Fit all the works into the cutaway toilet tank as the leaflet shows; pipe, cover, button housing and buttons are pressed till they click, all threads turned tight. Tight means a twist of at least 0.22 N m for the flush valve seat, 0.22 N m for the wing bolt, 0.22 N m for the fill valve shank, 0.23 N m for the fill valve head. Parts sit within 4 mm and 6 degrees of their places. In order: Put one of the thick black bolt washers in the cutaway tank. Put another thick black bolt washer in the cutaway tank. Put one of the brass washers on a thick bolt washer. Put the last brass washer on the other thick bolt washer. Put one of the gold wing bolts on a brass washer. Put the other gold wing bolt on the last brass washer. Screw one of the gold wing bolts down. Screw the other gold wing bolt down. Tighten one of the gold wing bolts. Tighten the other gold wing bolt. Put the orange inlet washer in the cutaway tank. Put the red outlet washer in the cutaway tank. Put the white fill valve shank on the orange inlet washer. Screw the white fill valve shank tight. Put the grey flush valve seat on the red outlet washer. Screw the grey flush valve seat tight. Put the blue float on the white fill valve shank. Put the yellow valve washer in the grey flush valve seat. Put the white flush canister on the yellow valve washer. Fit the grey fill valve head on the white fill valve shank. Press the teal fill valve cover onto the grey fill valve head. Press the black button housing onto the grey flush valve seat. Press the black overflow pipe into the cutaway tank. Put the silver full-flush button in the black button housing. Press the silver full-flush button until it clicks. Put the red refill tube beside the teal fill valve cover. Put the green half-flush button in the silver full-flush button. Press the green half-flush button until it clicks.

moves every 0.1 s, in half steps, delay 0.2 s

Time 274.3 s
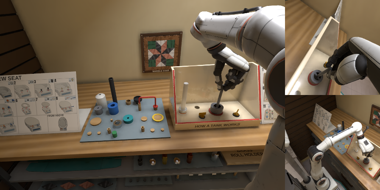C534 R588587395500600503600500497004t519552677i535581679m509575676r486561579l469559572e554523285

R504520496514478505500t501486500i499513499m500517502r500499506l500499506
R506528496517478507500t501484500i500515499m500519501r500495506l502496506
R506534496517478509500t501483500i500516500m500519500r500496506l501498507
R504538496517478509500t501485500i500515500m500516500r500499506l500500504
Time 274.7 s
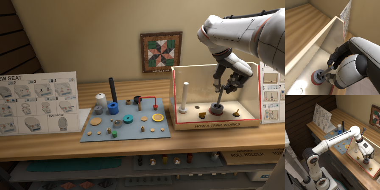C534 R588591395495599512599504513035t520538677i533596678m509594678r486559586l469557578e555522275

R504542496517478509500i500509500r500501505l500501504
R506546496515478509500r500500503
R506546496513478509500r500500502l501500502
R504544498510478505500l501499501
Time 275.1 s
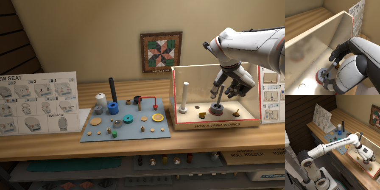C534 R588600395485597521595508530064t521524677i534610678m509609678r486557593l469556583e554522265

R504542500506480501500
R502540500502480500500
R502538500500482500500
R502534500502486500500
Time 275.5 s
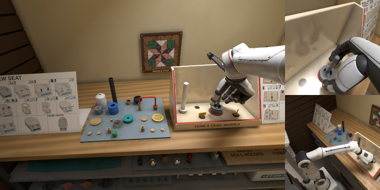C534 R589609395479595522588509546065t521523677i534610678m509610678r486557594l470555584e553523263

R504530500502488500500
R502524500500492500500
R500520500500496500500
R500516500500498500500
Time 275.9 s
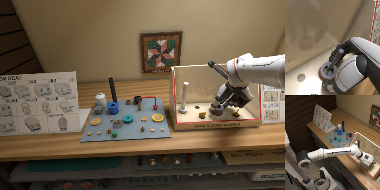C534 R589615395477595520584509554065t521523677i534610678m509610678r486557594l470555584e553522265

R500512500t500503500i500497500m500497500
Rt500506500i500495500m500495500
Ri500495500m500495500
Rt500505500i500495500m500495500
